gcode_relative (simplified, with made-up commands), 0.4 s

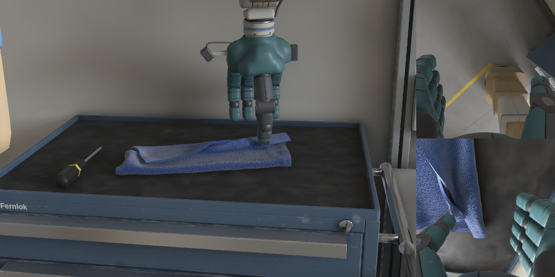R 325 -780 52, 5 -4 -100, 87 -50 6, 104, tips 0 -68 180, 43 62 183, 14 62 183, -14 62 183, -43 62 183. L 652 241 98, 0 0 -100, 0 -100 0, 156, tips 0 97 180, 43 -93 183, 14 -93 183, -14 -93 183, -43 -93 183. Camera -586 -41 407, 79 -53 -32, -57 -82 -3

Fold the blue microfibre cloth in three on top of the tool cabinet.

T1 G91 G1 X-8.3 Y-3.7 Z2.8 A0.0 B0.0 C0.0 S69.5
T1 M100 (thumb) 0.0 11.8 0.0
T1 M100 (index) 0.0 -13.6 0.0
T1 M100 (middle) 0.0 -13.6 0.0
T1 M100 (ring) 0.0 -13.6 0.0
T1 M100 (little) 0.0 -13.6 0.0
T2 G91 G1 X-0.4 Y0.1 Z0.3
